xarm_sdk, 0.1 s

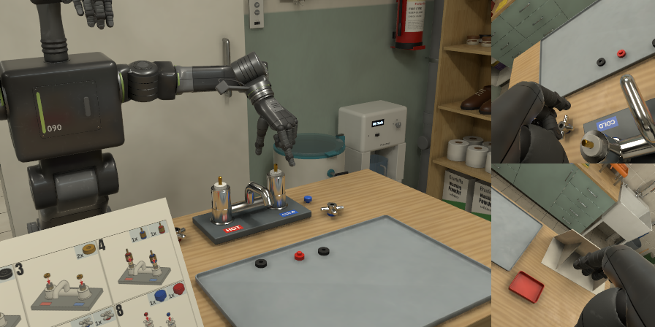R 435 39 1341, 0 0 -100, 100 0 0, 96, tips 15 -12 123, 21 106 124, 4 106 125, -13 107 122, -28 104 102. L 464 408 1000, 0 0 -100, -97 -24 0, 70, tips 15 12 123, 15 -103 125, 6 -43 74, -10 -40 66, -22 -39 60. Camera 1453 -177 1402, -84 43 -34, 46 88 -4
right.set_servo_cartesian([435.1, 38.9, 1340.7, 179.8, 0.2, 90.0])
right.set_gripper_position(850)
right.move_thumb(14.9, -12.0, 123.1)
right.move_index(21.1, 105.6, 124.2)
right.move_middle(3.9, 106.2, 125.3)
right.move_ring(-12.5, 106.7, 121.6)
right.move_little(-28.2, 104.4, 102.2)
left.set_servo_cartesian([463.6, 407.6, 1000.3, 179.9, -0.2, -76.0])
left.set_gripper_position(620)
left.move_thumb(14.9, 12.0, 122.9)
left.move_index(15.4, -102.5, 124.8)
left.move_middle(6.1, -43.5, 73.8)
left.move_ring(-10.3, -40.2, 66.0)
left.move_little(-21.7, -39.0, 59.6)

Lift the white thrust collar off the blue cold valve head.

right.set_servo_cartesian([435.1, 38.8, 1340.7, 179.8, 0.2, 90.0])
left.set_servo_cartesian([463.4, 407.6, 999.0, 179.9, -0.2, -76.0])
left.set_gripper_position(462)
left.move_thumb(14.9, -2.0, 124.9)
left.move_index(15.4, -93.5, 125.8)
left.move_middle(6.5, -43.6, 73.4)
left.move_ring(-10.3, -40.1, 65.9)
left.move_little(-21.4, -39.1, 59.7)
